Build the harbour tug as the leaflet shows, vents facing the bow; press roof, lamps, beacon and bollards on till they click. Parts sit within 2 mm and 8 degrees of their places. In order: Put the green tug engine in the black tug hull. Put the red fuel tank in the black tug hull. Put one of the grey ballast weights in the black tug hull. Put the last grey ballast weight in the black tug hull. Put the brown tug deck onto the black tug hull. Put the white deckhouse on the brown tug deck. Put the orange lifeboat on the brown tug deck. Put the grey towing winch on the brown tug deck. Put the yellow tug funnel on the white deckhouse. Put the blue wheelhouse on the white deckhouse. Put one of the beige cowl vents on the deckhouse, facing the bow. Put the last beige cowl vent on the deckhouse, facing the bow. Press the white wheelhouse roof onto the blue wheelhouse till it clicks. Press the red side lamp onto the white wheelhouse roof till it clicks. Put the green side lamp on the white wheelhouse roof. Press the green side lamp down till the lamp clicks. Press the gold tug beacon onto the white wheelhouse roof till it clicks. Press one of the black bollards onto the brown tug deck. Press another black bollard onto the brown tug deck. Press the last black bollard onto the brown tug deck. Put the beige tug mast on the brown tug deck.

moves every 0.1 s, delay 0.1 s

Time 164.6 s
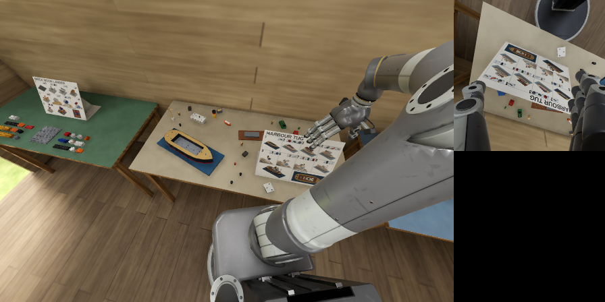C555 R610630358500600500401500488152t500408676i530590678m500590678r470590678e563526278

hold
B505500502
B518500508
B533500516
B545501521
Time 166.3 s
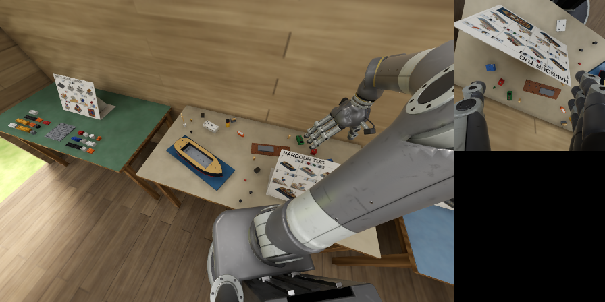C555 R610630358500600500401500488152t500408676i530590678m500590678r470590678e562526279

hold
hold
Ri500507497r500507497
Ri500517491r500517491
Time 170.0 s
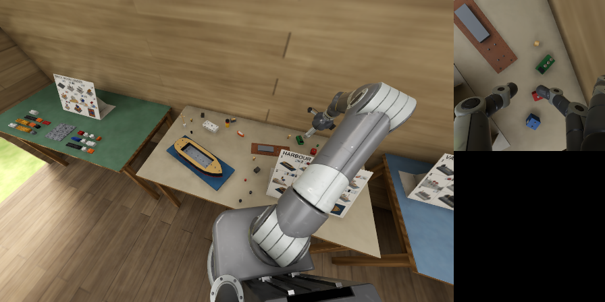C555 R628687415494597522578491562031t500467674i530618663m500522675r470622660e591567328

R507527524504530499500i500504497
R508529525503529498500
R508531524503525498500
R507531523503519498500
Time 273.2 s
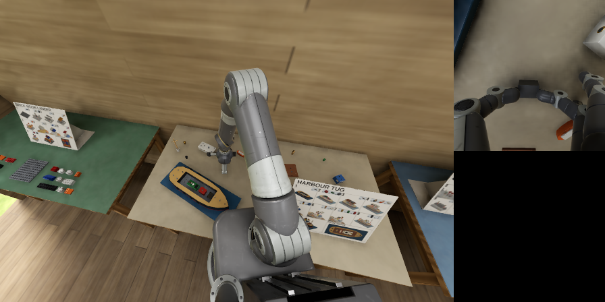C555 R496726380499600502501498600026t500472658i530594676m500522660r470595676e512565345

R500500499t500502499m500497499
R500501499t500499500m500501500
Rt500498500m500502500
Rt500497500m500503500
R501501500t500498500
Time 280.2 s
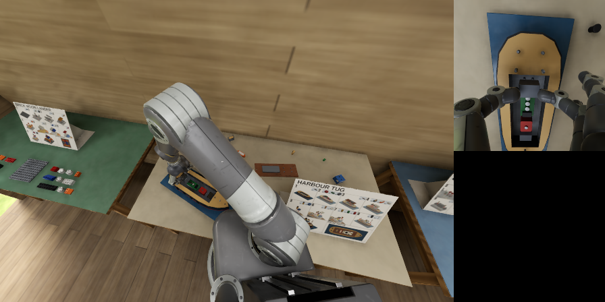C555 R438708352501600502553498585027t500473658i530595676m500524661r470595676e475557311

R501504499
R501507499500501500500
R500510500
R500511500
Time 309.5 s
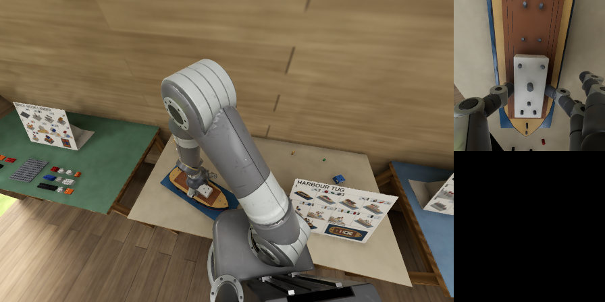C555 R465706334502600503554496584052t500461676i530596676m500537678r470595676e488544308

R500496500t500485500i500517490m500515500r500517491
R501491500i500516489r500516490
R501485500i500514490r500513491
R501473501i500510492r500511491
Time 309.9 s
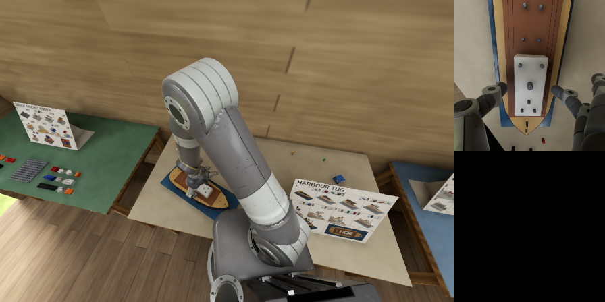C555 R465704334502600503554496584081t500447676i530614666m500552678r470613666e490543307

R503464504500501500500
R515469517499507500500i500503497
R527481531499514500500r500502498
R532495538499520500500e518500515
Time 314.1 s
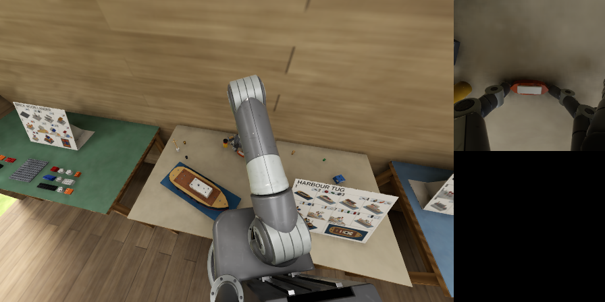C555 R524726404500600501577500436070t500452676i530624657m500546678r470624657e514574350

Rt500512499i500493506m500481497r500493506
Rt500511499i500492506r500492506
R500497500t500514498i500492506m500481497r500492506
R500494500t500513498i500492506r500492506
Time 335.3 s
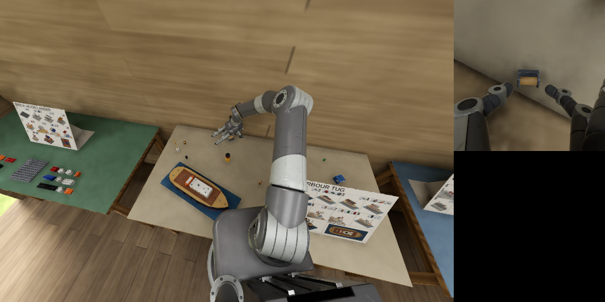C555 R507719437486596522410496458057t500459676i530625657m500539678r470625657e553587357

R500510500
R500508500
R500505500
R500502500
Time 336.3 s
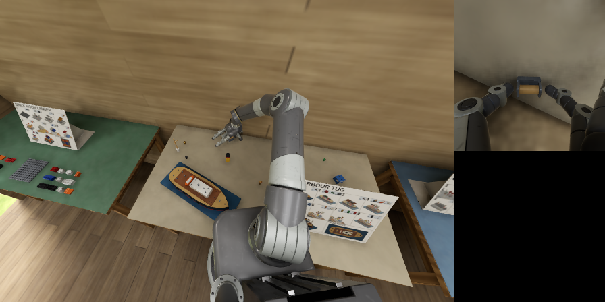C555 R507724438486596522409496458055t500460676i530625657m500538678r470625657e552591358

Rt500502500m500496499r500499501
Rt500505498i500498502m500490496r500495504
Rt500511496i500494505m500481493r500493506
Rt500515496i500491507m500478493r500493506
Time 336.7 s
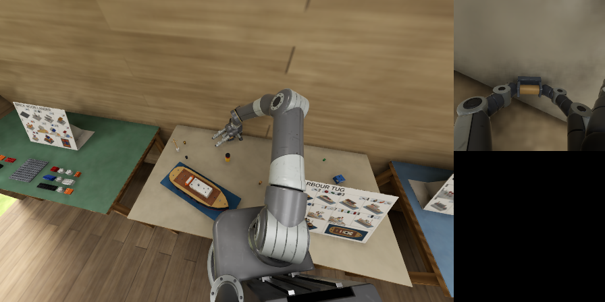C555 R507724438486596522409496458040t500466676i530624657m500530678r470624658e552591358

Rt500514496i500492507m500480494r500492506
Rt500515496i500492506m500479494r500492506
R500499500i500492506r500492506
R500497500i500492505r500492505
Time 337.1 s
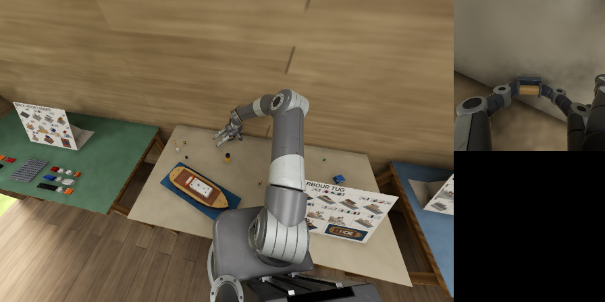C555 R507724438486596522409496458038t500467675i530615665m500529677r470614665e552591358

R500494500t500514496i500492505r500492505
R500490500i500494504r500493504
R500487500i500493504r500492504
R500485499
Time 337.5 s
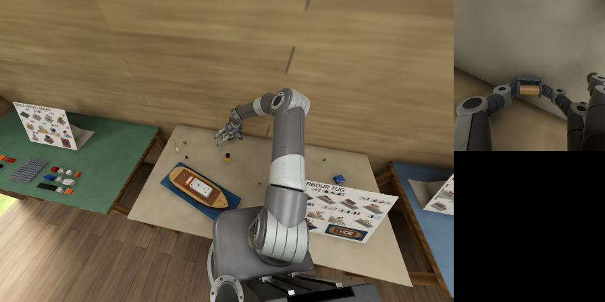C555 R507722438486596522409496458038t500468675i530606671m500529678r470605671e552589358

R500485499i500498501r500494503
R500486500i500498501r500494503
R501489500
R501493500
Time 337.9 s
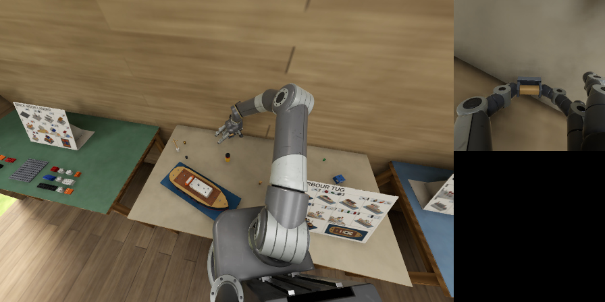C555 R507715438486596522409497458038t500468675i530601674m500529678r470597675e553584356

R500498500
hold
hold
R497494497
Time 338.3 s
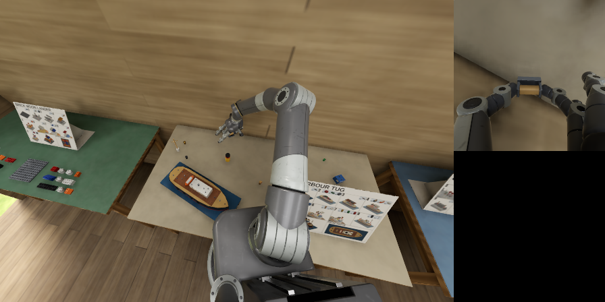C555 R507714438486596522409496458038t500468675i530600675m500529678r470595677e553583355

R493488493
R487483486500498500500
R481481479500497500500e497479491
R474481471500495500500
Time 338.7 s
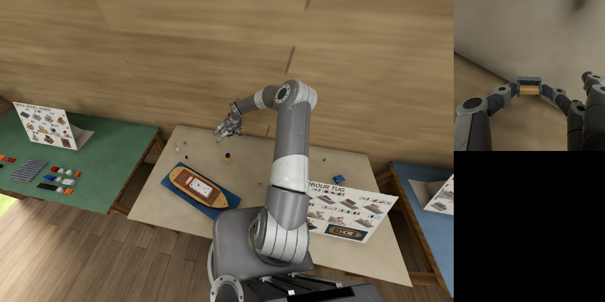C555 R504709434486596522410496457038t500468675i530600675m500529678r470595677e552579354

R469483463500493500500
R465486458499491500500
R464489457499490500500
R464492457499490500500
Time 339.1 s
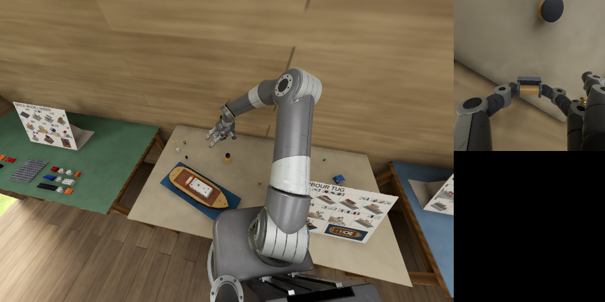C555 R491702419483596521414497448038t500468675i530600675m500529678r470595677e548567348

R464493456499489500500
R464494456500488500500
R465495456500488500500
R465497456499489500500
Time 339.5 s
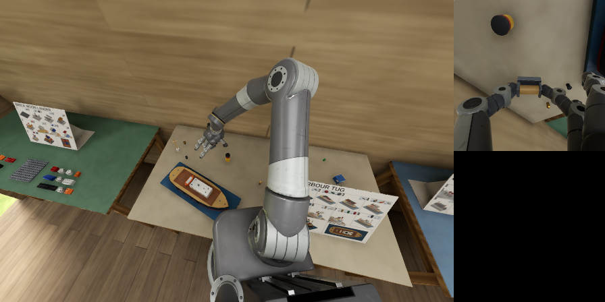C555 R475699399480596518424497435038t500468675i530600675m500529678r470595677e540559343

R465497456499489500500
R465498455499489500500
R464498455499489500500
R463500454499490500500
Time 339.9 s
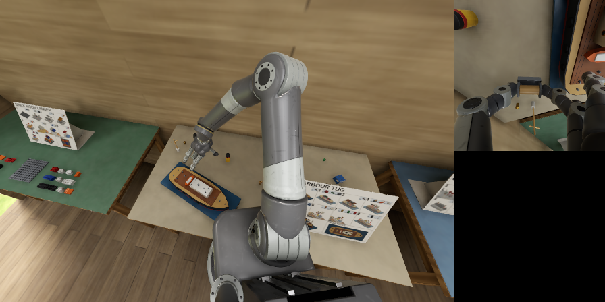C555 R459697380478596514436497423038t500468675i530600675m500529678r470595677e530554339

R464501456500492500500
R467504458500494500500
R471506463499495500500
R479509474
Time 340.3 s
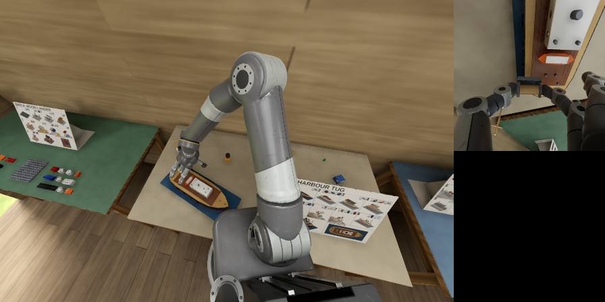C555 R444698360477597511447497416038t500468675i530600675m500529678r470595677e516551334

R487511484
R494507492
hold
hold
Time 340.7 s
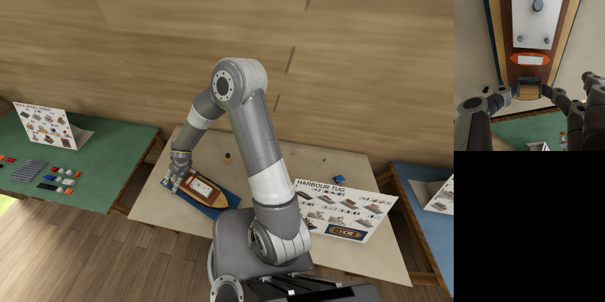C555 R437702352476597510449496414038t500468675i530600675m500529678r470595677e507552332

hold
hold
R501503500
R502505500501501500500
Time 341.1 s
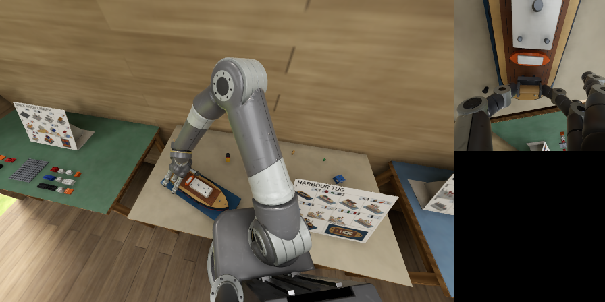C555 R437702352476597510449496414038t500468675i530600675m500529678r470595677e507552332

R501505500
R500504500
R501504500
R500505500
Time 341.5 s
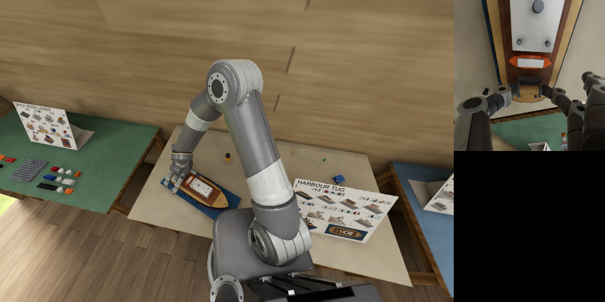C555 R438704352476597511448497415038t500468675i530600675m500529678r470595677e504553331

R499505499
R500504499
R501504500
R501504500
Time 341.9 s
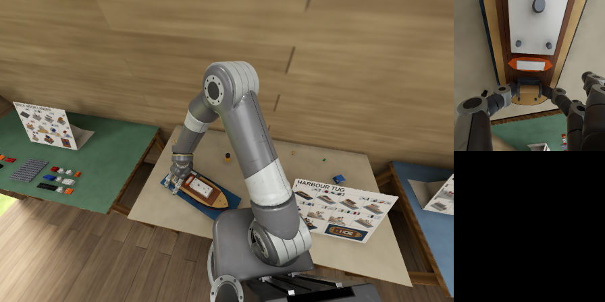C555 R438706352476597511448497415038t500468675i530600675m500529678r470595677e502554331

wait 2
Rt500511497i500499500m500484495
Rt500504499m500494499
Rt500499500i500501500m500501500
Rt500498500i500501500m500502500
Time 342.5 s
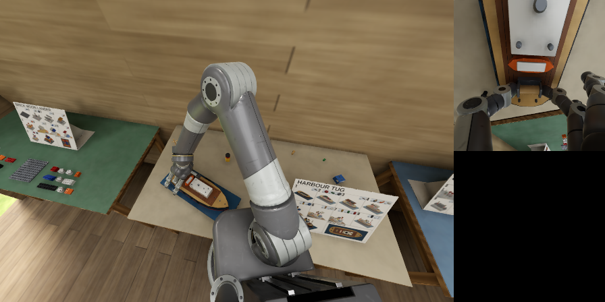C555 R437707352476597511448497415039t500467675i530599675m500530678r470595677e501554331

Rt500497500m500503500
Rt500496500m500504500
R499498500t500495500i500512493m500505500r500515492
R499496500t500497500i500518488m500503500r500522487
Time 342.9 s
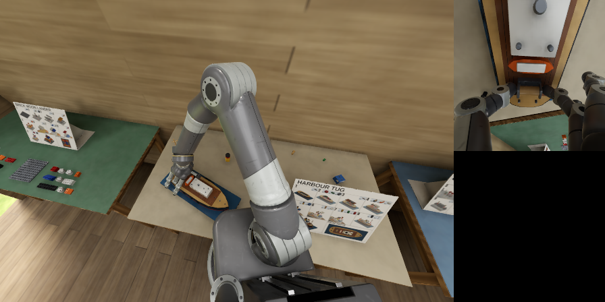C555 R438707352476597511448497415046t500464675i530600675m500534678r470595677e501554331

R500491500i500517488m500502500r500523486
R502486501i500510492r500515489
R508480505r500510492
R518478511499500500500r500506495
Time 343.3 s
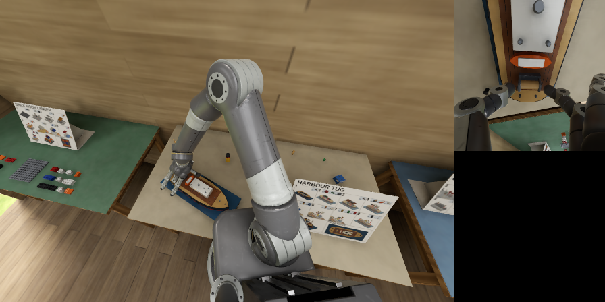C555 R438702352476597511448497415051t500462675i530615666m500536678r470619662e504552331

R533485521498501498500i500506495
R546494530497502496500r500502498
R552500535496502495500
R553502535495503494500i500505496
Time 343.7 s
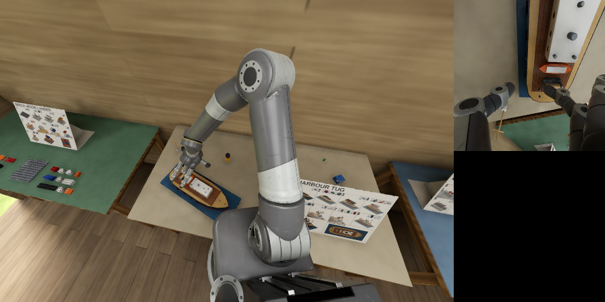C555 R454697363480598509446497416051t500462675i530618663m500536678r470624658e521550334

R553502535495503494500i500505496r500503497
R552503535495503493500i500505496
R552505535495503493500i500504496e532515512
R552507534495503494500e528516511
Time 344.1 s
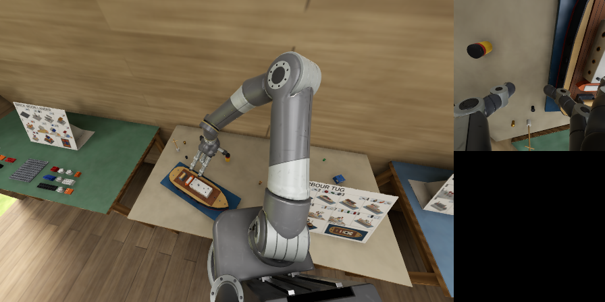C555 R477698378490599502442495418051t500462675i530622659m500536678r470622659e539555340

R550509532496503495500i500503497e522516509
R543512528497502496500i500503497
R530515520499501497500
R519516512
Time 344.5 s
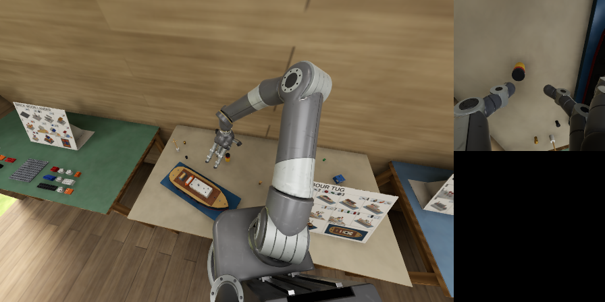C555 R498702391496600496440494421051t500462675i530621660m500536678r470622659e550562345

R508510505i500503497
R502502502
hold
Ri500503497
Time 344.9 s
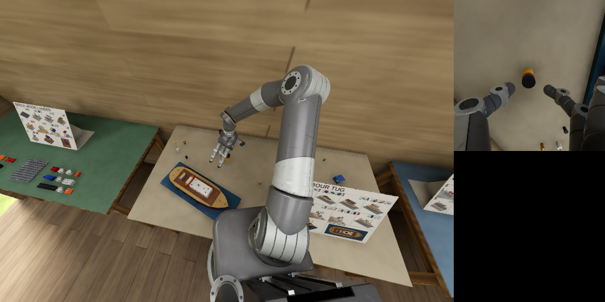C555 R501706393497600496439495421051t500462675i530620662m500536678r470622659e552566347

R500501499t500503500i500505495m500496500r500502498
R500506499i500505496m500495499
R500511500i500506495m500497500
R500513500t500504500i500505496m500494499r500502498
R500514499t500509498i500499500m500486497r500499501
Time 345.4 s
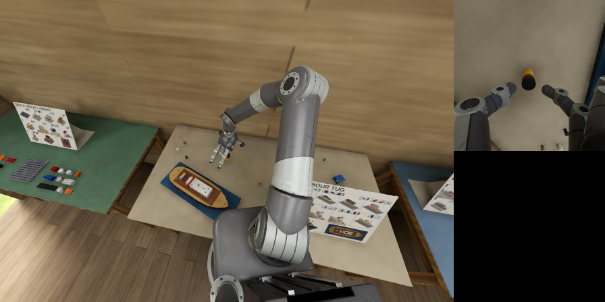C555 R502708393497600496439495421045t500464675i530621660m500533678r470622660e551567348

R500513499t500502500i500501499m500497500r500503497
R500512500t500499501i500502498m500504501r500505496
R500511500
R500509500t500497501
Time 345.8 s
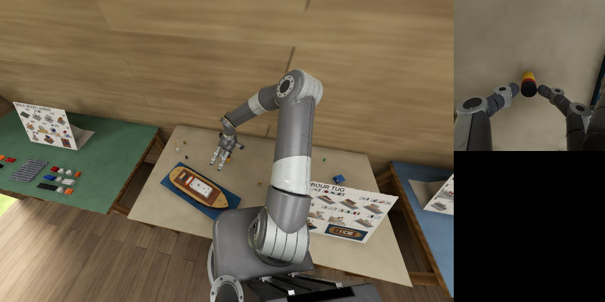C555 R502714393497600496439495421035t500468675i530623658m500527677r470621660e550571350

R500506500r500501499
R500504500
hold
hold
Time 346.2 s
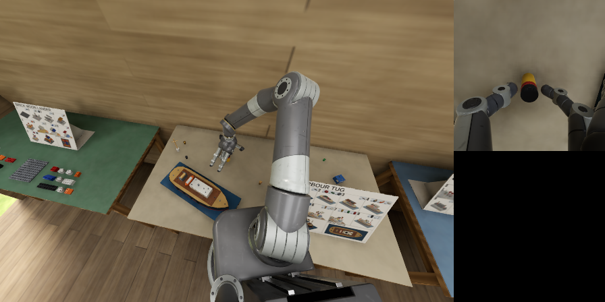C555 R501717393497600496439495421042t500466676i530624657m500532678r470625657e550573351

hold
Rt500509500m500492500
Rt500512500m500489500
Rt500512500m500489500
Rt500502499m500497499
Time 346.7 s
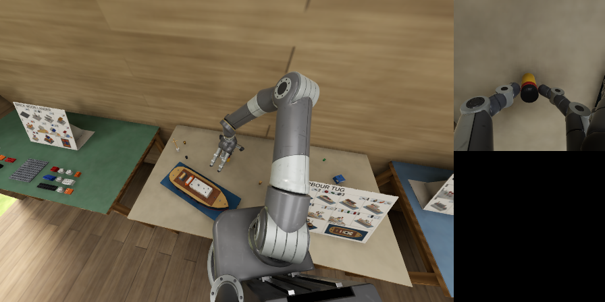C555 R501717393497600496439495421028t500473676i530624657m500525678r470625657e550573351

Rt500505498i500496503m500491497r500496503
Rt500510495i500493506m500483493r500493506
Rt500514495i500493506m500479492r500493506
Ri500492506r500492506
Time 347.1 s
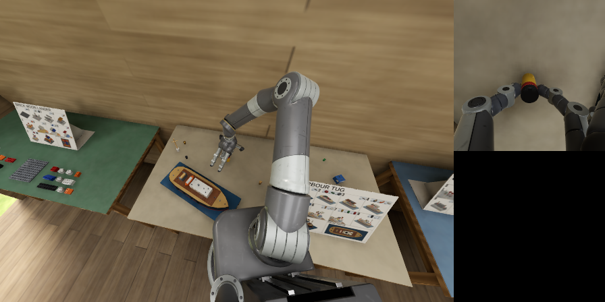C555 R502717393497600496439495421024t500475675i530620661m500523677r470620661e550573351

R500497500t500514496i500492506m500479493r500492506
R500493500i500492506r500492506
R500489500i500492505r500492505
R500487500i500492505m500479492r500492505
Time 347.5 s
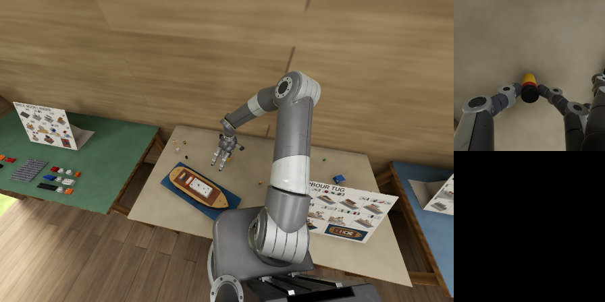C555 R502715393497600496439495421024t500475675i530611668m500523678r470611668e550572351

R500486500i500492505r500492505
R500485500t500513495i500492505r500492505
R500486500
R500489500
